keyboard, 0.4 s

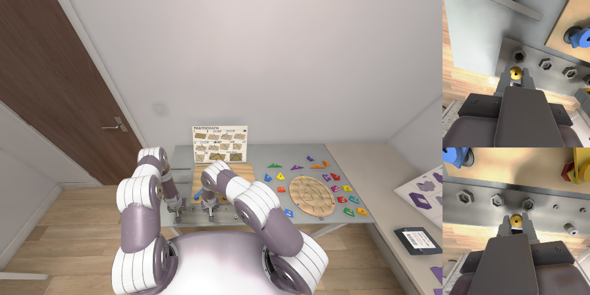R -61 923 321, -1 100 0, 95 1 32, 26. L -244 925 316, 0 100 1, 99 0 16, 24. Base. Camera 969, 0 74 67, 100 0 0

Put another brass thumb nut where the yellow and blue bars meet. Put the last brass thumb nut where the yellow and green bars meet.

R> d51 r35 w65 q46 x26 L> d51 r26 w68 q42 x24
